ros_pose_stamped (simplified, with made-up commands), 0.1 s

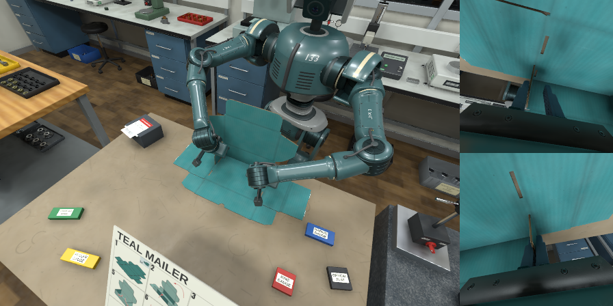R 426 -79 40, -50 -15 -85, 30 -95 0, 2. L 385 139 50, -63 -18 -75, 29 -96 -1, 30. Base. Camera 857 372 719, -50 -46 -74, -70 72 3
right_pose: {position: {x: 0.4255, y: -0.0795, z: 0.0402}, orientation: {x: 0.951, y: 0.146, z: -0.268, w: 0.039}}
right_gripper: {position: 0.0021}
left_pose: {position: {x: 0.3846, y: 0.1393, z: 0.0501}, orientation: {x: 0.926, y: 0.137, z: -0.349, w: 0.046}}
left_gripper: {position: 0.0297}
base: {forward: 0.0000, left: 0.0000, turn_left: 0.000}

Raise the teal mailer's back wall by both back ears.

right_pose: {position: {x: 0.4262, y: -0.0805, z: 0.0324}, orientation: {x: 0.954, y: 0.145, z: -0.258, w: 0.040}}
right_gripper: {position: 0.0000}
left_pose: {position: {x: 0.3907, y: 0.1103, z: 0.0501}, orientation: {x: 0.929, y: 0.136, z: -0.340, w: 0.043}}
left_gripper: {position: 0.0296}
base: {forward: 0.0001, left: 0.0000, turn_left: 0.000}
